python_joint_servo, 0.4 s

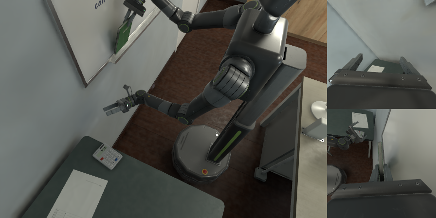R joints 62 11 66 54 -96 110, 707 -61 470, 22 68 -70, 95 0 31, 13. L joints 17 -2 66 -96 -60 56, 613 358 218, 58 82 0, 60 -42 -68, 110. Torso joints 856. Camera 153 753 1113, 18 -51 -84, -91 -41 6
right.servo_j([1.074, 0.193, 1.149, 0.948, -1.680, 1.914])
right.gripper.move(0.013)
left.servo_j([0.300, -0.043, 1.152, -1.683, -1.049, 0.981])
left.gripper.move(0.110)
torso.move(0.856)

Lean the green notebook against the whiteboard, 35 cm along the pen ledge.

right.servo_j([1.043, 0.179, 1.152, 0.933, -1.670, 1.913])
right.gripper.move(0.000)
left.servo_j([0.230, 0.054, 1.280, -1.312, -0.932, 0.768])
